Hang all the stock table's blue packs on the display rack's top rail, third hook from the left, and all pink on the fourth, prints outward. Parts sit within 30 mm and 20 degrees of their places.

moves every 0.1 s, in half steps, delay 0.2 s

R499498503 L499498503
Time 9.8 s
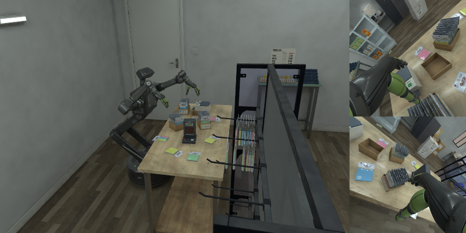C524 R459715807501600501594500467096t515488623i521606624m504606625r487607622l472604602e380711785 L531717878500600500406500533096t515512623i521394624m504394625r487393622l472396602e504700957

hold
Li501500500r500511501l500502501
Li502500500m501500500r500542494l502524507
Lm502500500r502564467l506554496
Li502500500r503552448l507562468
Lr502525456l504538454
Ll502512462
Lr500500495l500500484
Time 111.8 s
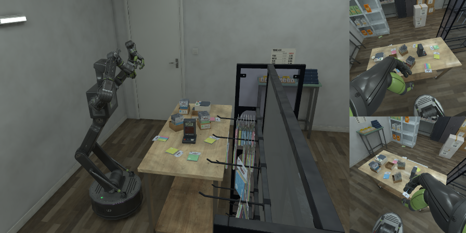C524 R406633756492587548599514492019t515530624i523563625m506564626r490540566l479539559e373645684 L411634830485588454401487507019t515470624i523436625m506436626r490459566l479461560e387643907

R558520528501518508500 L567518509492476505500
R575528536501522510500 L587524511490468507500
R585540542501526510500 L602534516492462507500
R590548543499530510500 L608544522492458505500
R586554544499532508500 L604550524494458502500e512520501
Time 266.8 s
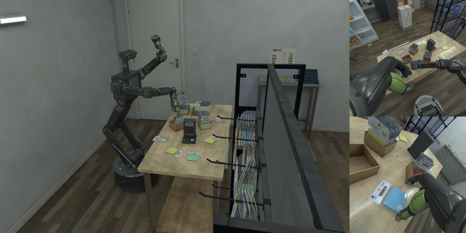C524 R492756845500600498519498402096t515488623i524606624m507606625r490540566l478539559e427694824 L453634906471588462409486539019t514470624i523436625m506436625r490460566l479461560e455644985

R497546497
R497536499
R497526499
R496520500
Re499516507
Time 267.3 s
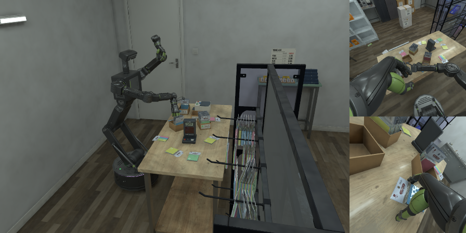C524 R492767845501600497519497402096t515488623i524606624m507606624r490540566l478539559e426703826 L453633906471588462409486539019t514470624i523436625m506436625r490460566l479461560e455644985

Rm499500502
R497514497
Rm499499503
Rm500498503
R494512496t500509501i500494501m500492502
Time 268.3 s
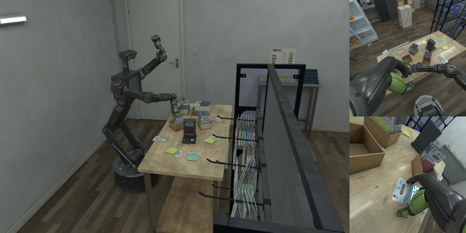C524 R492767844501600496519496402086t515499624i524596625m507604624r490540566l478539559e426704827 L453634905470588462409486539019t514470624i523436625m506436625r490460566l479461560e455644985

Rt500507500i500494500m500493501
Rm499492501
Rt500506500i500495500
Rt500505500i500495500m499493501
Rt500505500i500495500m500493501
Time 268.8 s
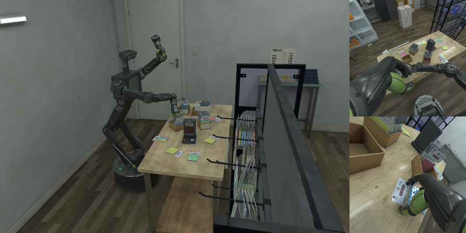C524 R492767845501600496519496402072t515507624i524588625m506600624r490540566l478539559e426704826 L453633906471588462409486539019t514470624i523436625m506436625r490460566l479461560e455644985

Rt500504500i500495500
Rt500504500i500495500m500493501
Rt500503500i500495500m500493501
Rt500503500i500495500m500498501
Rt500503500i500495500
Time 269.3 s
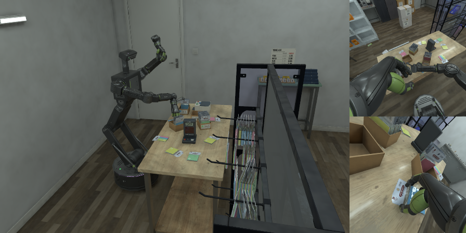C524 R492767844501600496519496402061t515513624i524580625m507598624r490540566l478539559e426704826 L453633906471588462409486539019t514470624i523436625m506436625r490460566l479461560e455644985

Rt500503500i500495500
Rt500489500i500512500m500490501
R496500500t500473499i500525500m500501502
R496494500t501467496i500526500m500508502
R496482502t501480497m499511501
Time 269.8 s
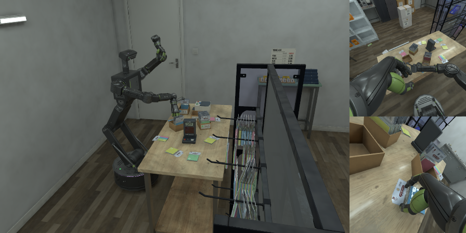C524 R492767844501600497519496402073t515505625i524588626m507597625r490540566l478539559e426703826 L453633906471588462409486539019t514470624i523436625m506436625r490460566l479461560e455644985

R497468497t500495499i500507499m499511500
R489454494i500503499m500504499
R475448489501496502500t500503501m500499499
R461450482503492501500
R452456475503490501500
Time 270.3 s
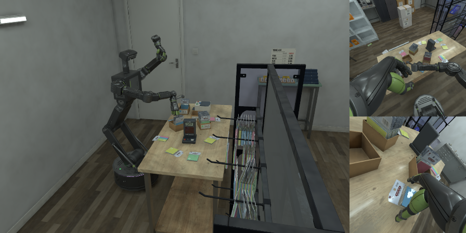C524 R490758844500600498520498402096t515487623i524603625m506608625r490540566l478539559e425700821 L453634906470588462409486539019t514470624i523436625m506436625r490460566l479461560e455643985

R455466476502490499500
R463474481500492500500e485476461
R478484490501496502500e493478479
Re501490497
hold
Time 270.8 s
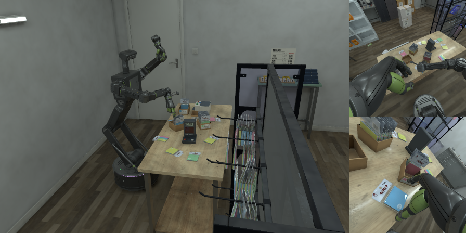C524 R480750839501600499528499404096t515488623i524603625m506606625r490540566l478539559e420694808 L453633905471588462409486539019t514470624i523436625m506436625r490460566l479461560e455644985

hold
hold
hold
R497498497
R498498496
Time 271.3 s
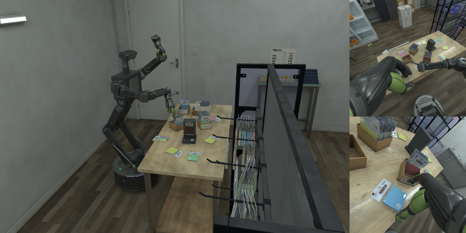C524 R480750839500600499527499404096t515488623i524603625m506606625r490540566l478539559e420694808 L453633905471588462409486539019t514470624i523436625m506436625r490460566l479461560e455644985

hold
hold
hold
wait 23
R499528498499506498500
R501556497497510499500
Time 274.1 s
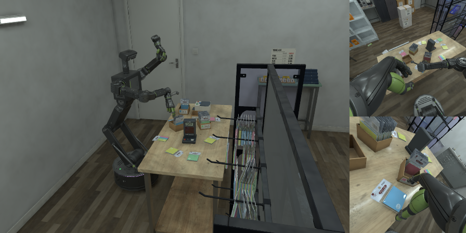C524 R480750839500600499527499404096t515488623i524603625m506606625r490540566l478539559e420694808 L453633906471588462409486539019t514470624i523436625m506436625r490460566l479461560e455644985

R501562497497510499500
R501552497499506498500
R499542498
R497534499500502500500e503512512
R497526499
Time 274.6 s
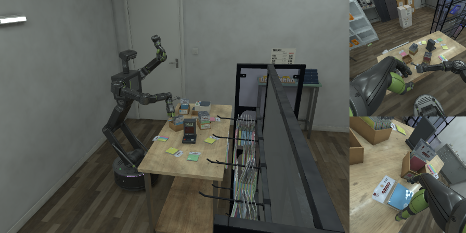C524 R481765838500600498521498402096t515488623i524603625m506606625r490540566l478539559e421703812 L453634906471588462409486539019t514470624i523436625m506436625r490460566l479461560e455644985

R497518499
R497510499
hold
Rm501500501
hold
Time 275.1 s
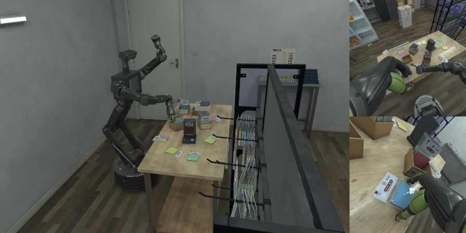C524 R481769838501600497520497402096t515487623i524603625m506607625r490540566l478539559e421704813 L453633906471588462409486539019t514470624i523436625m506436625r490460566l479461560e455644985

hold
Rt500509502i500497500m501494501
Rt500510501i500496500
Ri500497500m500495500
Rt500509501i500501499m500495500
Rt500509501m500495500
Rt500509501m500494500
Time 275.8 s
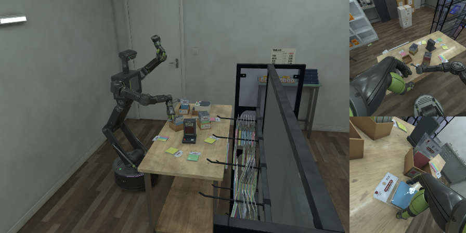C524 R481769838501600498520498402091t515494624i523596627m506603625r490540566l478539559e421704813 L453633906471588462409486539019t514470624i523436625m506436625r490460566l479461560e455644985

Ri501508498
Rt500508501m500494501
Rm500494501
hold
Rt500507501
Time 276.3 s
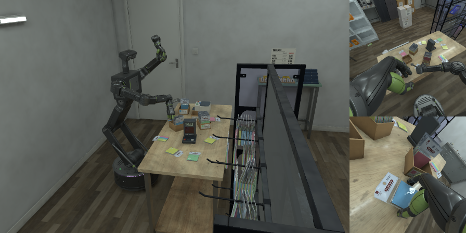C524 R481769838501600498520498402089t515497624i524603625m506598625r490540566l478539559e421704813 L453633906471588462409486539019t514470624i523436625m506436625r490460566l479461560e455644985

Rm500495500
Rm500495500
Rm500495500
Rm500495500
Rt501502500m500495500
Rm500495500
Rm500494500
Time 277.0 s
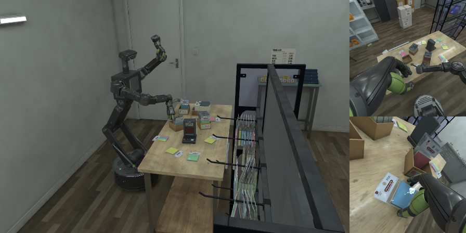C524 R481768838501600498520498402086t514498624i524604625m506594625r490540566l478539559e421704813 L453633906471588462409486539019t514470624i523436625m506436625r490460566l479461560e455644985

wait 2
Rt500510501i500497501m500497500
Rt501518501i499493502m500493500r500500497l501500498
Rt501526501i499490503m500490500
Rr500500497l501500497
Rt501524500i500495501m500488499r500500497
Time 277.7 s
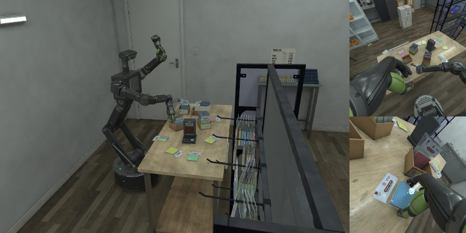C524 R481768838501600498520498402082t515498624i524599626m506591625r490540564l479539558e421704813 L453633906471588462409486539019t514470624i523436625m506436625r490460566l479461560e455644985

Ri500499500m500486499l501500498
Rr500500497l500500498
Rl500500498
Rr500501497l500500498
hold
Ri500501500r500501498l500501498
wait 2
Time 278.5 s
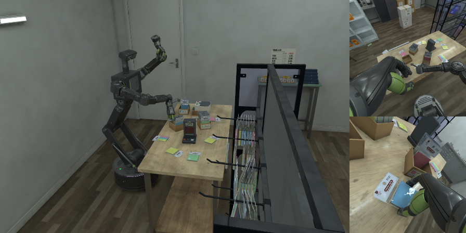C524 R481768838501600499520498402077t515500624i523594628m506591625r490541558l479540553e421704813 L453633906471588462409486539019t514470624i523436625m506436625r490460566l479461560e455644985

Rr500501499l500501499
hold
hold
R496506495t500522500r499501499
hold
R496504495
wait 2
Lt501508500i500492500m500491500
R496502495
R496500495
R496496495 Lt500503500
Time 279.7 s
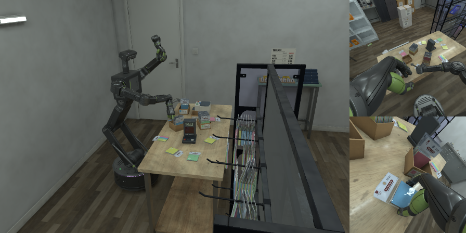C524 R481768839501600499521498402077t515501624i523595628m506592625r490543556l478541551e421704813 L453633906471588462409486539026t515474624i523433625m506432625r490460566l479461560e455644985

R497482497
R497462499
R498428501t499520499i501498500m500484498
R498402501e506446489
R498390501e509418490
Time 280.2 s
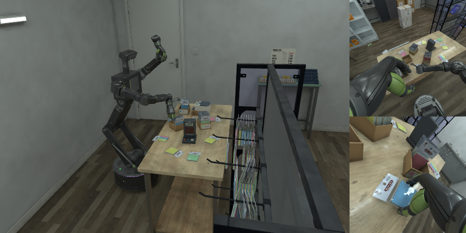C524 R481763838500600498520498402077t515502625i523595627m506593625r490543556l478541551e421700811 L453634905470588462409486539036t515478624i523428625m506428625r490460566l479461560e455644985

R498392501500498500500e508410494
R503400507504496498500e503430497
R510416517509490496500e499452498
R521446532515478489500e498478495
R530476544521468484500e493496488 L498500496
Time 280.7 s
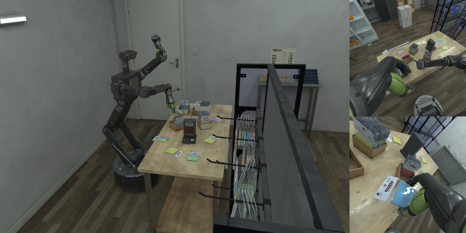C524 R482736840502600500523499403076t515503624i524595627m507593625r490543556l478541551e422681809 L453633906471588462409486539036t515478624i523428625m506428625r490460566l479461560e455644985

R536478547525464478500e490502482 L507498486498494501500
R537470545524464474500 L519500474495488502500
R539454535521466469500 L532500460491482504500
R538448527520468465500 L545506448489478505500
R536434513518472461500 L553506437485474506500
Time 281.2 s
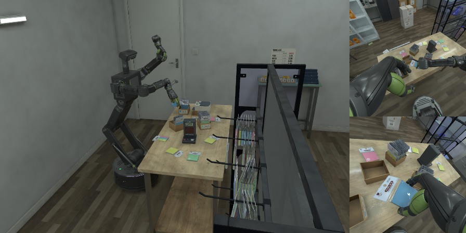C524 R492727852516596522551510415076t515503624i524595627m507593625r490543556l478541551e419681805 L457633902472586458407486534036t515478624i523428625m506428625r490460566l479461560e456643983

R535424500515476459500 L559508430484470507500
R530416484510478454500e465496456 L560512428482468508500
R523412472506482454500e464492457 L556516429480470509500
R516406456501488454500 L556518429480470509500
R511404445499492452500 L557520431480470509500e515504465
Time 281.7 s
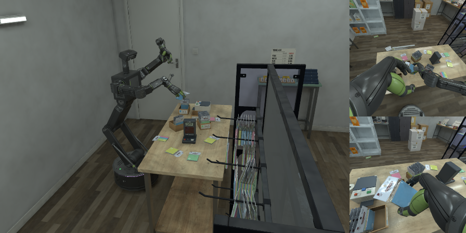C524 R503707854543581540572496431076t515503624i524595627m507593625r490543556l478541551e411680794 L473636884479577439402482511036t515478624i523428625m506428625r490460566l479461560e461644974

R502410436495498454500 L556524429478470510500
R495414430492502458500 L554526430475470509500
R489416424489504459500e453502464 L554532430476470510500
R481420423486506463500e452498466 L552534434476470510500
R477430427486508467500e454500470 L543534439475472509500
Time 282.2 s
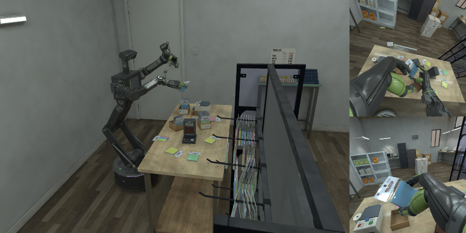C524 R506682837571560538566464435076t515503624i524595627m507593625r490543556l478541551e399680783 L490642864491561421405472489036t515479624i523428625m506428625r490460566l479461560e466647963

R475440434485510472500 L537530449477476508500
R478454451488508477500 L527524462482482508500
R485468465491506484500 L520518476487486506500
R491482484496504491500 L510508489
hold
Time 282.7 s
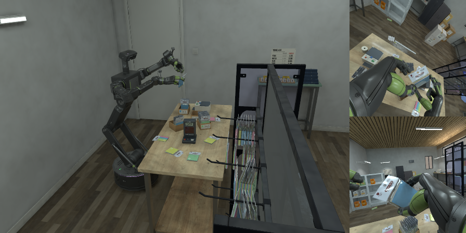C524 R502666819586543526549440437076t515503624i524595627m507593625r490543556l478541551e389681777 L501650849504545411411460476036t515478624i523428625m506428625r490460566l479461560e469651954

R499498503
L497498503
L499500498t500495500i500505500m500504500
L506512484498500501500e502500486
L510524467498498501500t500495500i500505500m500504501
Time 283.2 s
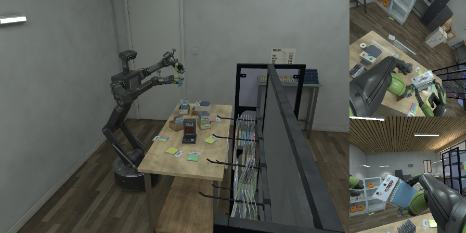C524 R501665818588541525547438437076t515503624i524595627m507593625r490543556l478541551e388682777 L502651848506543410412460475035t515478624i523428625m506428625r490460566l479461560e469652954

L510526458t500496500i500505500m500504501
L506522460t500496500i500505500m500504500
L502516469t500496500i500505500m500506500
L499510478t500496500i500505500m500506500
L498502490t500496500i500505500m500505500
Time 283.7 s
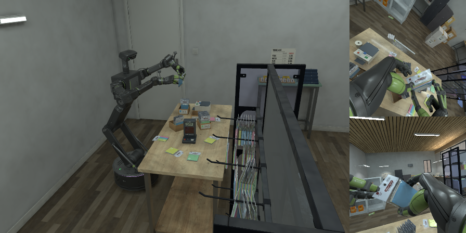C524 R502665817588541525547438437076t515503624i524595627m507593625r490543556l478541551e388681777 L505657838506543410412459474020t515471624i523437625m506434625r490460566l479461560e470653945

L495498498t500496500i500505500m500506500
L495496502t499496500i500506500m500506500
L495494502t499496500i500506500m500505500
L495494502t500496500i500506500m500506500
L495496502t500495500m500505500
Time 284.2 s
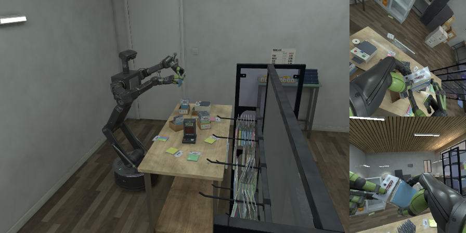C524 R501665817588541525547438437076t515503624i524595627m507593625r490543556l478541551e388681777 L505658836507543410412459474006t515465624i524445626m506444626r490460566l479461560e470653944

L493496503t500499500m500502500
L495496502t500496498i499503498m500501498l500500499
L496496502t501492497i499505498m500502498r500500497l500500498
Lt501489496i498506498m500503498l501500497
Rt501520500i499498501 Lr500500497
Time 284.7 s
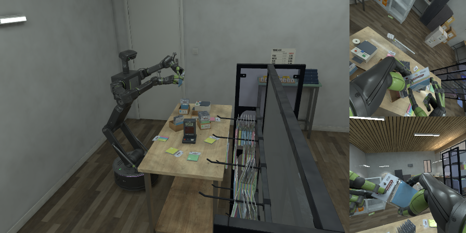C524 R501665817588541525547438437076t514502624i524595627m507593625r490543556l478541551e388681777 L504657836506543410412459474000t515463624i524449626m506448625r490460566l479461559e470653944

Lt501490497i498507497m500504498r500500497l501499497
Lr500500497
Lr500500497l500500498
L498498505i499506498r500500497l500500498
hold
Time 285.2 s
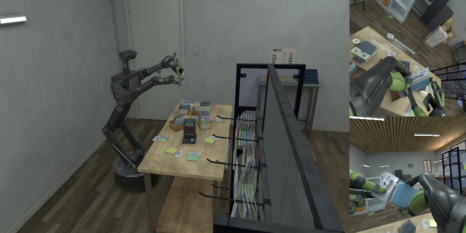C524 R501665817588541525547438437076t515502624i524595627m506593625r490543556l478541551e388681777 L504657835506543410412459474000t515461624i523449625m507449624r490460561l479460555e470653944

Lr500499498l500499498
hold
hold
Rt500510500i500499500m500492499 Lr499499498l500499499
Rt499500500i500501500m500500501
Rt500498500i500502499m500502500
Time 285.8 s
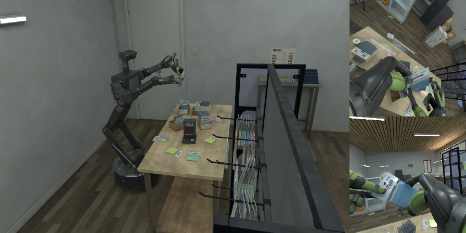C524 R501665818588541525547438437077t515502624i524595628m506593625r490543556l478541551e388681777 L504657836506543410412459474000t515461624i524449626m507449624r491459558l479460552e470653944

Rt500497500m500504500 Lr500498499l500499499
Rt500490500i500505499m500511500r500499502l500499502
Rt500489499i500510498r501497503l500499504
Rt500493499i500511497m500506500r500498506l500499503
Rt500499500i500507498r500499504l501499505
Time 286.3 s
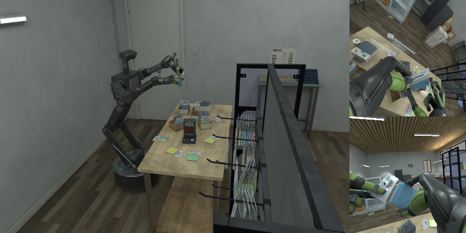C524 R501665817588541525546438436090t515493624i523595627m507601626r490542557l478541552e388681777 L504657836506543410412459474000t515461624i524450626m507449624r490457556l478458551e470653944

R489494500l501499504
R472486497i500499500r500500502l501499504
R454476490r500500502
R436468484r500500502
R434468485r500500502e445478480 L493492510502502499500
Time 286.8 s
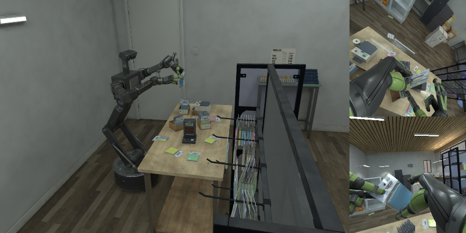C524 R498663817588541525547438436096t515490624i523604625m507604626r490540563l479539558e384681775 L504657836506543410412459474000t515461624i524450626m507449624r490457556l478458551e470653944

R447472488r500500502e454480485 L486482524505506498500
R466482493 L480470544511512495500
R485492500 L472462560517516495500
L477464556515514495500
L487482530
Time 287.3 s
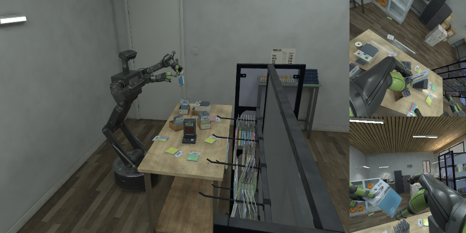C524 R485657812588541525546438436096t515490624i523603625m507604626r490540566l479539559e374677771 L500653842502548412410463477000t515461624i524450626m507449624r490457556l478458551e469650950

hold
L497498499500502500500
hold
L499498503500500500500
hold
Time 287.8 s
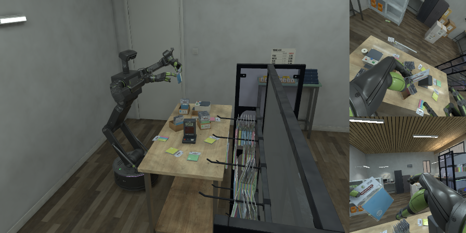C524 R485657813588541525547438437096t515490624i523603625m507604626r490540566l479539559e374677771 L498650847498553415408465480000t515462624i524450626m507449624r490457556l478458551e469649952

hold
R499496507
R499496507 L500498504
R499496507
hold
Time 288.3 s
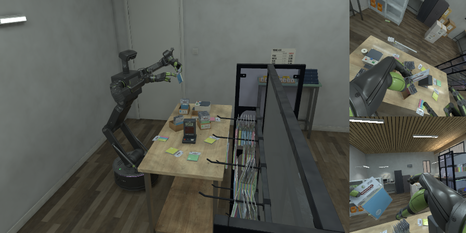C524 R485657813588541525547438437096t515490624i523603625m507604626r490540566l479539559e374677771 L498650847498553415408465480000t515462624i524450626m507449624r490457556l478458551e469649952

hold
hold
hold
Rt500510501i500490501m500493500 L489488516504504498500
Rt500514501i500486501m500489500 L479480531507510497500
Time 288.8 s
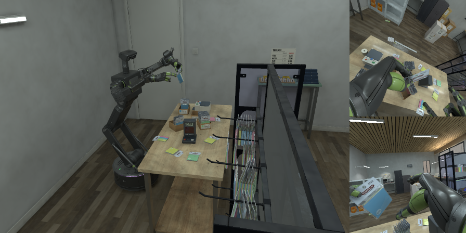C524 R485657814588541525547438437096t515490624i523603625m507604626r490540566l479539559e374677771 L498650848498553415408465480000t515462624i524450626m507449624r490457556l478458551e469649952

Rt500513500i500488500m500489500 L467470549512514497500e489484533
Rt500510500i500490500m500489500 L458464562515520495500e485482541
Rt500511500i500490500m500488500 L447460574517524495500e485484546
Rt500514500i500489500m500488500 L441462579519528494500t502489496i498505498m499504498e483488547
Ri500489500m500488500 L436464578518530492500
